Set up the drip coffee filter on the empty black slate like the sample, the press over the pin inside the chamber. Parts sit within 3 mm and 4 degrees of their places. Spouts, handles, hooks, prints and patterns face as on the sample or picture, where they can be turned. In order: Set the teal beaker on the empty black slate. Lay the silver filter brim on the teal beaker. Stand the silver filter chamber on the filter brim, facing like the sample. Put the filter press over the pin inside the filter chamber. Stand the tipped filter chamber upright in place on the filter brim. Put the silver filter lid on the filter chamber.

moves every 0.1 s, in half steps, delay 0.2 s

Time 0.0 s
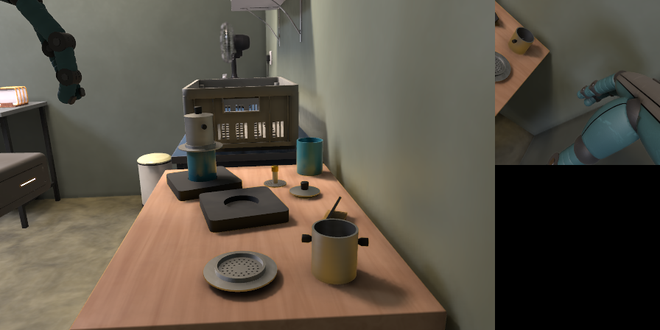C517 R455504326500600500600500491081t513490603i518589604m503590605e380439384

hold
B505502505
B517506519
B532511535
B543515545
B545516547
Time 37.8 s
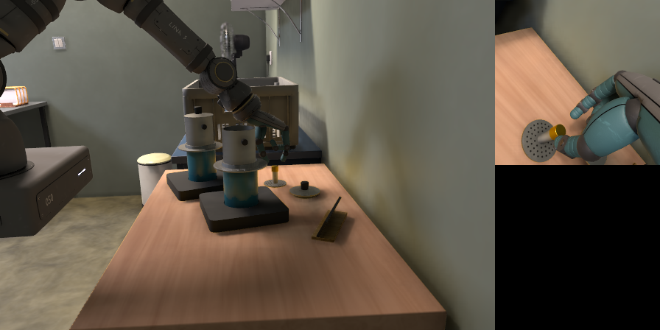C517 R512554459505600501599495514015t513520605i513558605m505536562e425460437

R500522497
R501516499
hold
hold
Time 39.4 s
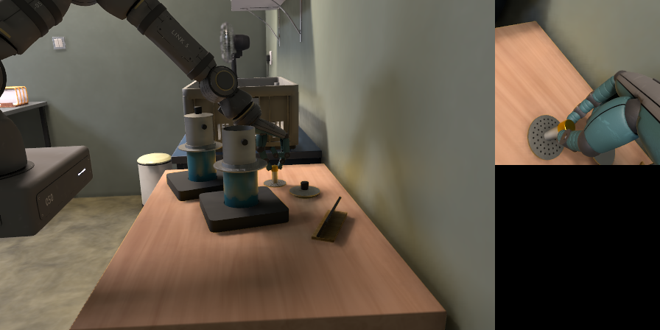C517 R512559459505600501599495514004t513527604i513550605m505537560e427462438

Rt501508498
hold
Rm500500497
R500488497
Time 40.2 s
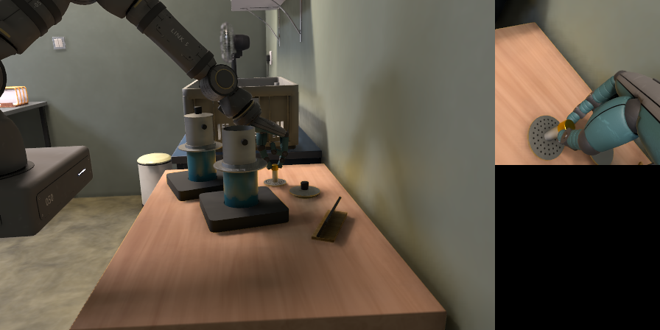C517 R512556459505600501599495514003t513528605i513550606m505537555e425460437

R482374459
R476376440
R469384424
R461396410
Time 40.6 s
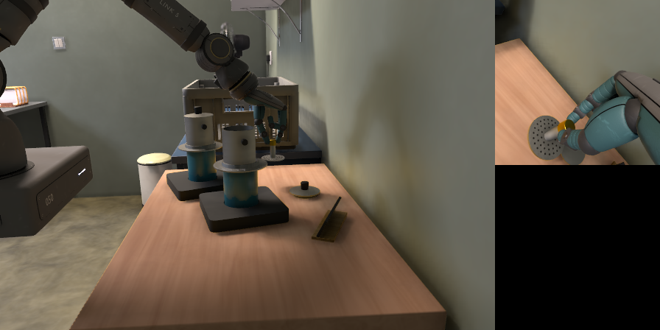C517 R510538455506600501599494514003t513528605i513550606m505537555e417449428

R457408400
R453418393
R451424389
R451442389
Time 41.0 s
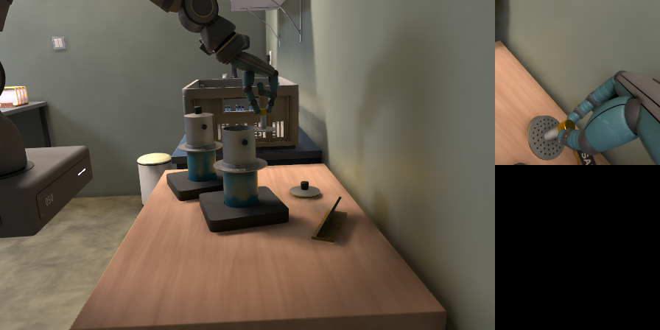C517 R504521441506600501599494514003t513528605i513550606m505537555e406441415

R454468394
R463498416
R477520447
R491528476
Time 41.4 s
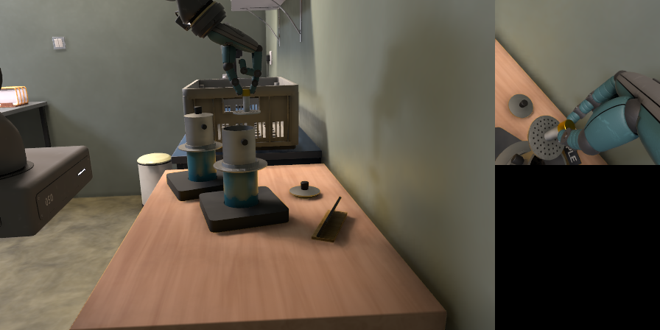C517 R496513423506600501599494514003t513528605i513550606m505537555e396438405

hold
R501510496
hold
hold
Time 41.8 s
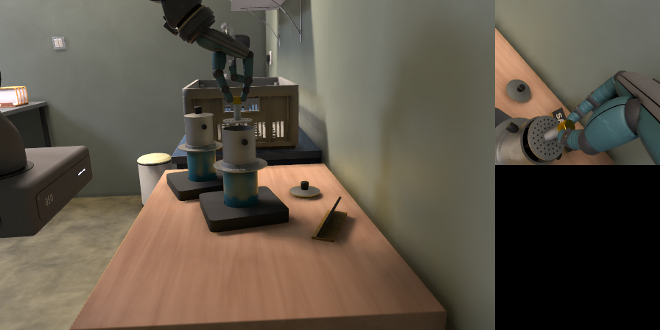C517 R494516419505600501599494514003t513528605i513550606m505537555e396438404

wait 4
R501500501
hold
hold
R501500499
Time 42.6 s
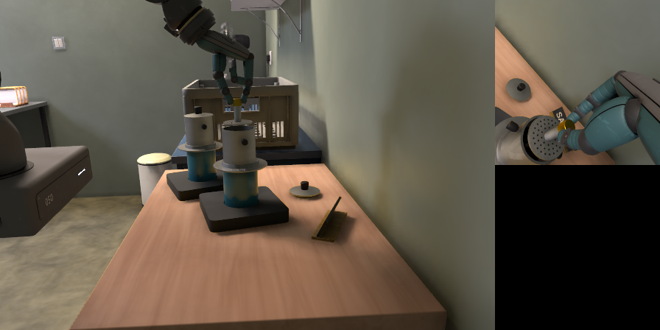C517 R495516419505600501599495514003t513528605i513550606m505537555e396438404

hold
hold
R501506499
R500510497
R500516497
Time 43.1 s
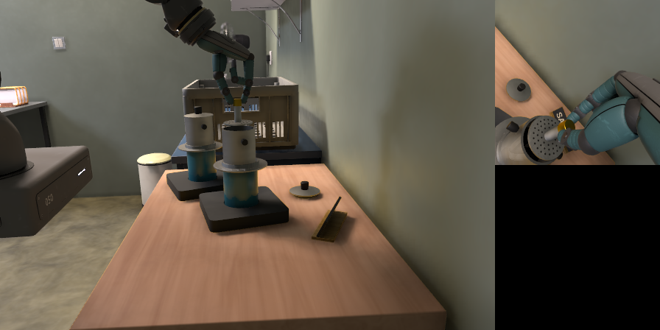C517 R495517419505600501599494514003t513528605i513550606m505537555e396438404

R500516497
hold
hold
hold
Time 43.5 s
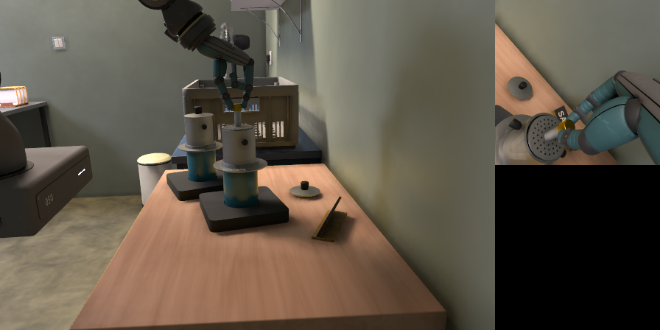C517 R495519418505600501599495514003t513528605i513550606m505537555e397438405

hold
R500512500
R500526500
R501536499
R501540499
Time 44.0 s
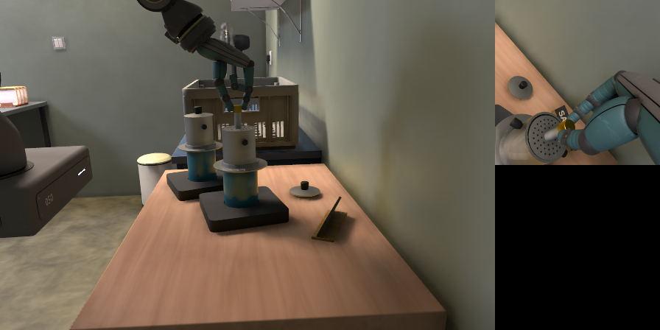C517 R494520418505600501599494514003t513528605i513550606m505537555e398438405

R501540499
R501536501501500499500
R503530500
R501522499t501506498i501494498
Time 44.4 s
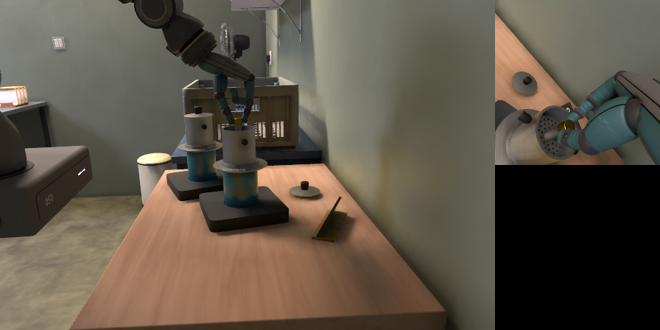C517 R495527418505600501599495514003t513528605i513550606m505537555e401439407

R501514499t500502499i500498499
Rt500499500i500501500
Rt500499500i500501500
Rt500498500i500502500
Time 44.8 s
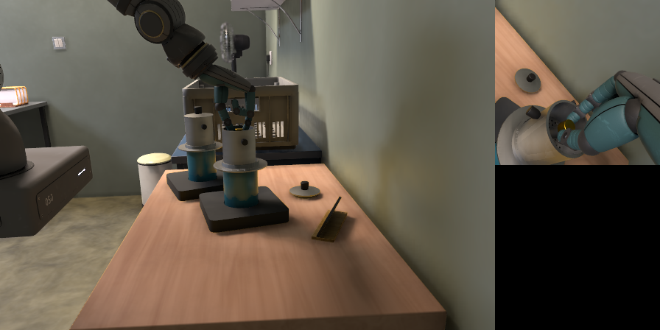C517 R495530419506600501599494513004t513527605i513551606m505537555e403439408

Rt500497500i500502500
Rt500496500i499504500
Rt500498500m500500502
Ri500502500m500500504
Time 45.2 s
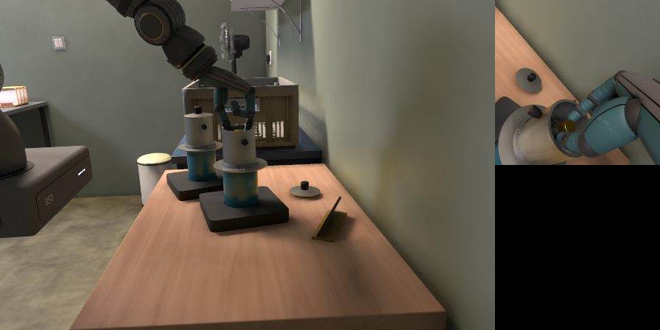C517 R495530419506600501599494514009t513524605i513554606m505537555e403439408

hold
Rm500500504
Rm500500502
hold
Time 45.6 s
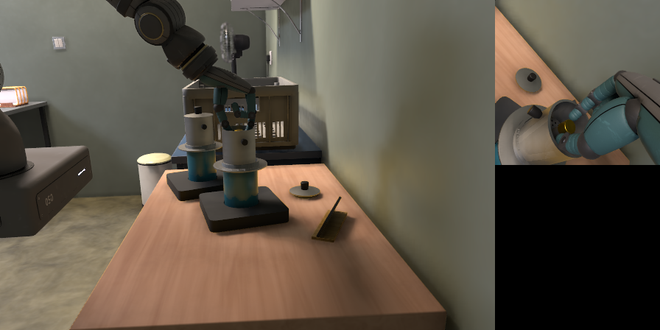C517 R495530419506600501599494513010t513523605i513556606m506536559e403439408

hold
R501478499
R504462501t500498500i500502500m500500501
R522458515499504501500t500496500i500504500m500500502
R546474531500506503500
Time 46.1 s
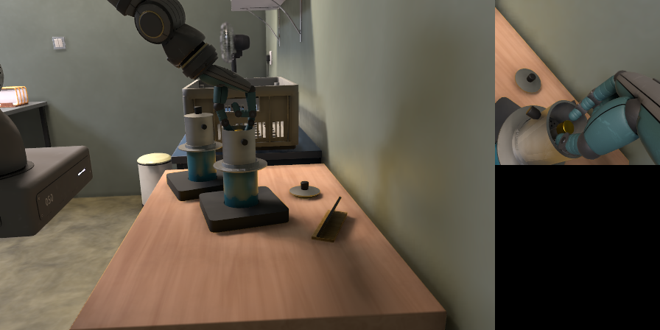C517 R495528419506600501599494514011t513523605i513556606m506536560e402439407

R568510545500510503500m500500502
R582544554500514503500
R589570558499514501500
R591582560499516501500
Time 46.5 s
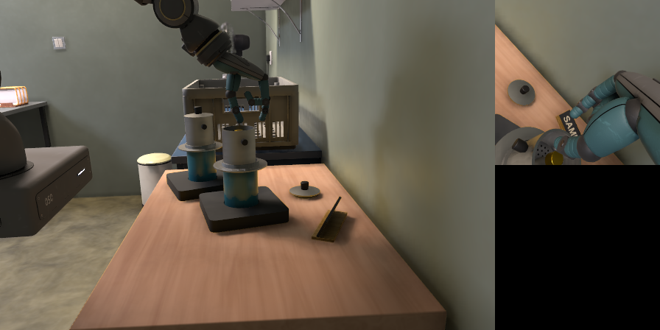C517 R504527425504600501600496509016t512519605i513560606m506536562e409441413

R589590561500516503500i500500499
R585594557500518503500
R575600552500514500500
R563602542
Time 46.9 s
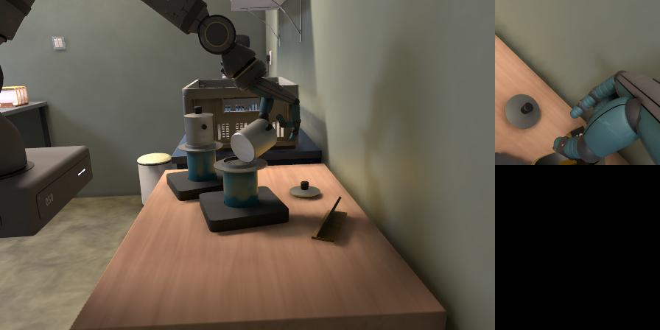C517 R518541434502600500600498500016t512519605i513559605m506536562e424453427

R542592529
R524574516
R511546506
hold
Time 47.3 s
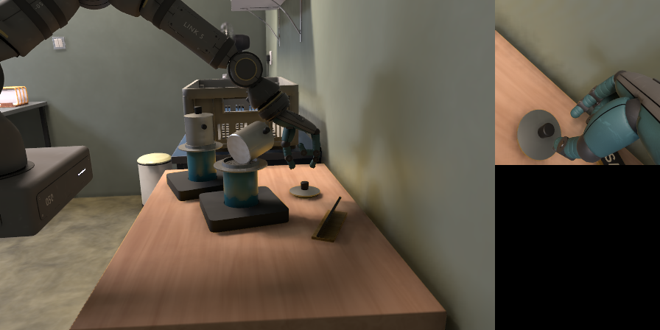C517 R526556440502600499600498496016t512519605i513560605m506536562e433466434

hold
hold
hold
hold
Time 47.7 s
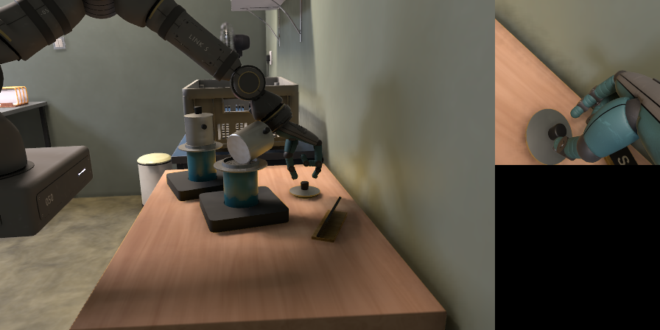C517 R527558441503600500600497496016t512519605i513560605m506536562e435468434

Rt500497500i500504501m499500503
Rt500488501i501514502m499501517
Rt500478501i502522501m498519536
Rt500475499i503522499m498546539
Rt500481497i504517497m499546526
Rm500534508
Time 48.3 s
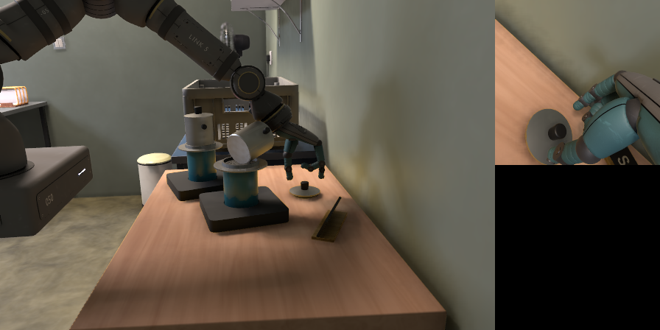C517 R527558441503600500600497496053t512500606i515580607m503551597e435468434

Rm500518500
hold
hold
R499478499
